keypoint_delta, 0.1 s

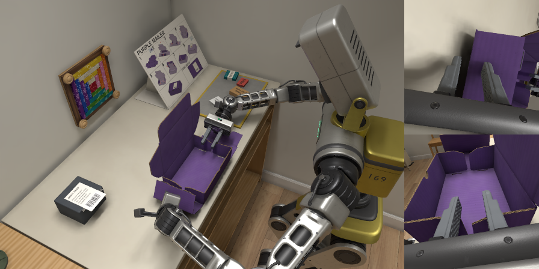R 19 938 930, -44 23 -87, -90 -10 43, 32. L -126 945 656, -17 65 74, 33 -67 67, 31. Base. Camera 1010, 0 69 72, 100 0 0

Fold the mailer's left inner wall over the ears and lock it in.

R501519501507504498498506501 L499500503503495506497507494 B500500500
